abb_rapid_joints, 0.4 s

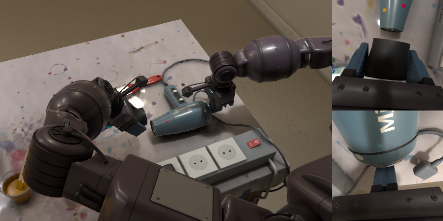R joints 104 37 -76 89 79 -84 -15, 692 21 48, 1 -1 -100, 100 0 1, 0. L joints -60 138 67 88 144 -49 -84, 702 285 95, -1 -54 -84, -100 3 -1, 63. Torso joints 110. Camera 46 494 936, 59 -28 -76, -40 -92 3
T_ROB_R: MoveAbsJ [104.4,37.0,-76.5,89.0,79.1,-83.7,-14.9], vmax, fine, tool0;
T_ROB_R: g_MoveTo 0.0;
T_ROB_L: MoveAbsJ [-59.6,137.7,67.0,88.0,144.2,-48.9,-84.5], vmax, fine, tool0;
T_ROB_L: g_MoveTo 63.3;
Set_torso [110.2];

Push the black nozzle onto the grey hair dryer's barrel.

T_ROB_R: MoveAbsJ [104.4,37.0,-76.5,89.0,79.1,-83.6,-14.9], vmax, fine, tool0;
T_ROB_R: g_MoveTo 0.4;
T_ROB_L: MoveAbsJ [-60.6,138.3,67.7,87.6,145.6,-48.6,-85.3], vmax, fine, tool0;
T_ROB_L: g_MoveTo 53.4;
